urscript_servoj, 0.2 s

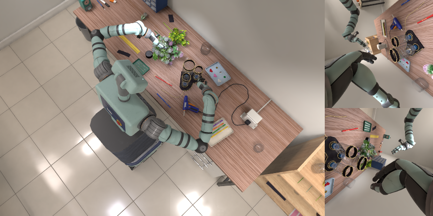R joints 38 59 -9 116 110 -70 -62, 519 -198 320, 79 21 -57, -26 97 0, 4, tips 13 31 104, 18 47 105, 3 47 105. L joints 42 74 -21 116 116 -52 -71, 519 203 320, 79 -21 -58, 26 97 1, 81, tips 13 19 99, 18 -98 99, 3 -98 100. Torso joints 242. Base. Camera -142 -510 1753, 22 24 -95, 75 -66 1
servoj([0.6643, 1.0370, -0.1489, 2.0245, 1.9142, -1.2190, -1.0861]) # right
rq_move(243) # right
set_thumb([0.013, 0.031, 0.104]) # right
set_index([0.018, 0.047, 0.105]) # right
set_middle([0.003, 0.047, 0.105]) # right
servoj([0.7369, 1.2948, -0.3731, 2.0221, 2.0167, -0.9128, -1.2436]) # left
rq_move(0) # left
set_thumb([0.013, 0.019, 0.099]) # left
set_index([0.018, -0.098, 0.099]) # left
set_middle([0.003, -0.098, 0.100]) # left
set_torso([0.242])
set_base([0.000, 0.000, 0.0000])

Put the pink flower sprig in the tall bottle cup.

rq_move(242) # right
set_thumb([0.012, 0.031, 0.104]) # right
set_middle([0.003, 0.048, 0.106]) # right
set_thumb([0.013, 0.020, 0.099]) # left
set_base([0.000, 0.058, -0.0015])
